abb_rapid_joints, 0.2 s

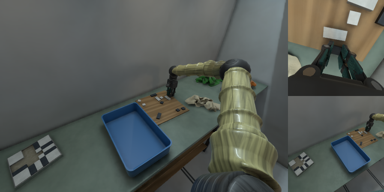R joints 112 64 36 65 -65 -64 -94, 746 -786 31, 1 0 -100, 100 -8 1, 25. Torso joints 664. Base. Camera 123 -63 707, 66 -45 -60, -57 -82 -1
MoveAbsJ [112.4,63.6,35.9,65.2,-65.1,-64.3,-94.3], vmax, fine, tool0;
g_MoveTo 25.5;
Set_torso [663.7];
Set_base [0.0,0.0,0.0];

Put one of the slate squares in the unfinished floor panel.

MoveAbsJ [114.3,63.8,35.5,65.9,-65.6,-65.5,-93.9], vmax, fine, tool0;
g_MoveTo 19.6;
